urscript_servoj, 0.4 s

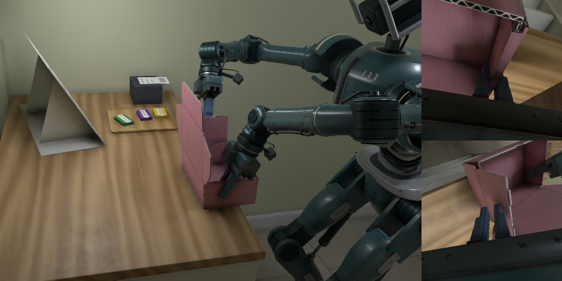R joints 80 52 -72 104 -79 68 -130, 488 -129 932, 15 57 -81, -4 82 57, 10. L joints 107 31 -118 108 -109 63 -94, 510 117 847, 42 2 -91, -5 100 0, 9. Torso joints 300. Base. Camera 837 1043 1464, -27 -86 -44, -96 26 7
servoj([1.3916, 0.9079, -1.2602, 1.8107, -1.3701, 1.1854, -2.2776]) # right
rq_move(232) # right
servoj([1.8631, 0.5369, -2.0565, 1.8804, -1.8940, 1.1051, -1.6414]) # left
rq_move(234) # left
set_torso([0.300])
set_base([0.000, 0.000, 0.0000])

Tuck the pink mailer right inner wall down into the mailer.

servoj([1.3957, 0.8421, -1.2734, 1.8161, -1.4141, 1.1690, -2.2130]) # right
rq_move(197) # right
servoj([1.8547, 0.5353, -2.0618, 1.8785, -1.9045, 1.0983, -1.6346]) # left
rq_move(240) # left
set_base([0.000, 0.000, -0.0002])
